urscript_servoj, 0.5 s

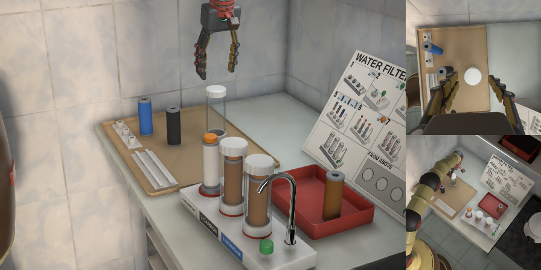R joints -26 49 30 48 15 49 -82, 711 389 1017, -1 21 -98, 99 14 2, 75. Torso joints 426. Base. Camera 329 -956 1471, 22 88 -42, 97 -25 -1
servoj([-0.4483, 0.8524, 0.5207, 0.8373, 0.2636, 0.8613, -1.4348])
rq_move(109)
set_torso([0.426])
set_base([0.000, 0.000, 0.0000])

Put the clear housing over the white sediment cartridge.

servoj([-0.5189, 0.9417, 0.4459, 0.7718, 0.0041, 0.9691, -1.2100])
set_base([0.000, 0.000, 0.0001])
